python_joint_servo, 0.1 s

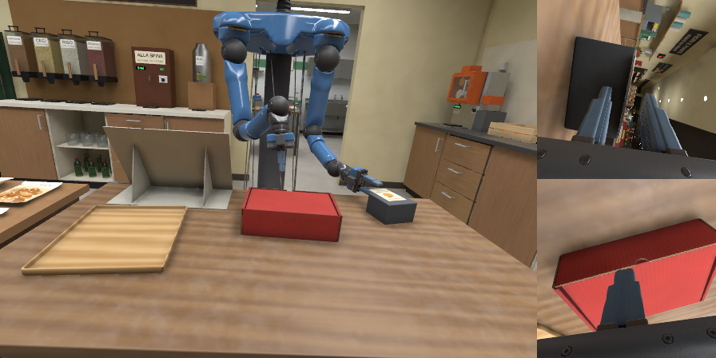R joints -28 16 106 -4 -100 32, 532 10 149, 35 11 -93, 6 99 14, 0. L joints 13 -18 94 -114 -20 27, 491 379 76, 86 51 -8, 7 4 100, 35. Torso joints 677. Base. Camera 1473 -68 424, -95 3 -32, 1 100 6
right.servo_j([-0.494, 0.275, 1.846, -0.071, -1.752, 0.552])
right.gripper.move(0.000)
left.servo_j([0.222, -0.309, 1.645, -1.997, -0.346, 0.474])
left.gripper.move(0.035)
torso.move(0.677)
base.move(0.000, 0.000, 0.000)

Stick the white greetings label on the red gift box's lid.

left.gripper.move(0.000)
